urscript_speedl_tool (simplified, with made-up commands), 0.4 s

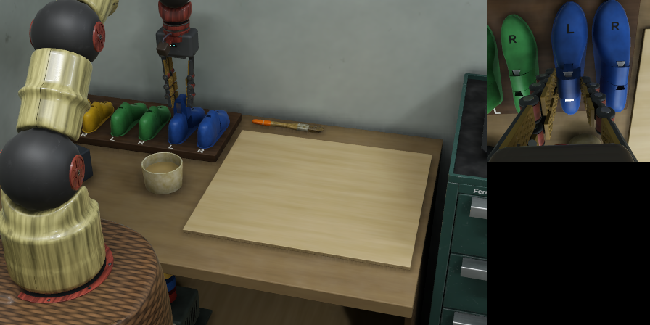R -176 927 1789, 0 100 0, 96 0 -29, 30. Base. Camera 1822, -1 53 85, 100 2 0

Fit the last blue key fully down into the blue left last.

speedl(in_tool([0.000, 0.001, 0.025, 0.00, 0.00, 0.00]), a=5)
rq_move(255)
set_base([0.000, 0.000, 0.000])
